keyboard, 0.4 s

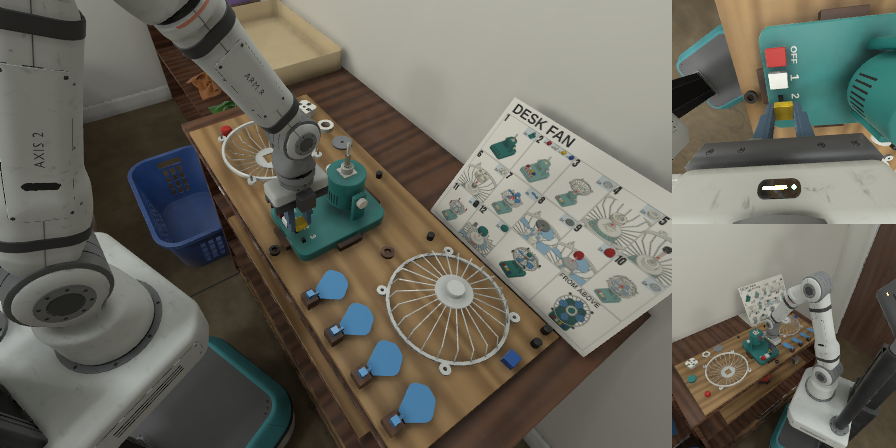R -57 590 479, 0 100 -1, 84 0 54, 25. Base. Camera 674, 2 78 63, 100 -3 0

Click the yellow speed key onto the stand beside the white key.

> a8 f5 w4 x25
